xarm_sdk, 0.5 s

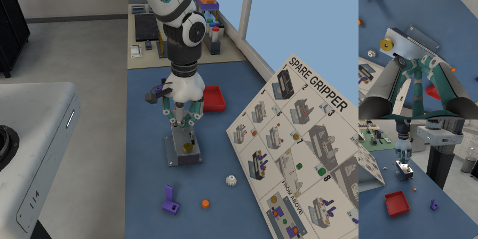R 403 250 118, 0 0 -100, 27 96 0, 8, tips 0 -11 146, 11 -4 146, 7 11 147, -7 10 146, -11 -4 146. Camera 364 -261 548, 4 77 -64, 100 -6 0
arm.set_servo_cartesian([402.7, 250.2, 117.6, 179.9, -0.2, 164.5])
arm.set_gripper_position(45)
arm.move_thumb(0.0, -11.3, 145.8)
arm.move_index(11.4, -4.1, 146.3)
arm.move_middle(7.0, 10.8, 146.6)
arm.move_ring(-7.4, 9.8, 146.4)
arm.move_little(-10.8, -3.9, 145.6)

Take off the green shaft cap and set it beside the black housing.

arm.set_servo_cartesian([396.4, 249.2, 141.4, 180.0, 0.2, 160.6])
arm.set_gripper_position(0)
arm.move_thumb(0.0, 2.6, 136.8)
arm.move_index(-9.5, 5.5, 130.9)
arm.move_middle(-4.9, -10.2, 131.2)
arm.move_ring(6.5, -8.1, 130.9)
arm.move_little(8.2, 2.5, 132.2)
